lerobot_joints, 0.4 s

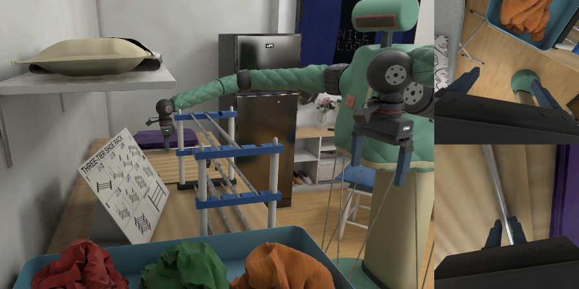R joints 82 62 -93 83 -93 79 -156, 830 -563 37, 0 0 -100, -5 -100 0, 21. L joints 14 110 -12 123 108 -82 34, 530 561 306, 0 0 -100, 13 -99 0, 110. Torso joints 621. Base. Camera 1060 1151 590, -27 -92 -30, -96 28 -1
{"right_j1.pos": 81.6, "right_j2.pos": 62.1, "right_j3.pos": -93.2, "right_j4.pos": 82.5, "right_j5.pos": -92.6, "right_j6.pos": 78.7, "right_j7.pos": -156.2, "right_grip.pos": 19, "left_j1.pos": 14.0, "left_j2.pos": 110.4, "left_j3.pos": -11.8, "left_j4.pos": 122.5, "left_j5.pos": 108.3, "left_j6.pos": -81.7, "left_j7.pos": 33.8, "left_grip.pos": 100, "t1.pos": 621.4, "forward.pos": 0.0, "left.pos": 0.0, "turn_left.pos": 0.0}

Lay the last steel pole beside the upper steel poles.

{"right_j1.pos": 81.7, "right_j2.pos": 62.0, "right_j3.pos": -94.4, "right_j4.pos": 82.3, "right_j5.pos": -92.4, "right_j6.pos": 77.4, "right_j7.pos": -156.2, "right_grip.pos": 19, "left_j1.pos": 14.0, "left_j2.pos": 110.4, "left_j3.pos": -11.9, "left_j4.pos": 122.6, "left_j5.pos": 108.2, "left_j6.pos": -81.6, "left_j7.pos": 33.9, "left_grip.pos": 100, "t1.pos": 622.2, "forward.pos": 0.0, "left.pos": 0.0, "turn_left.pos": 0.0}
